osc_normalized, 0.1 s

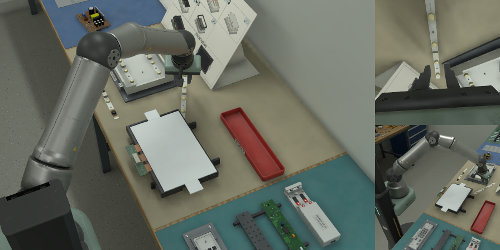R 438 -551 68, 31 -15 -94, 44 90 1, 28. Base. Camera -701 -29 1220, 61 -29 -74, -43 -90 0

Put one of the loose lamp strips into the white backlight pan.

[-0.004, -0.004, -0.014, 0.000, 0.000, 0.000, 0.48, 0.000, 0.000, 0.000]
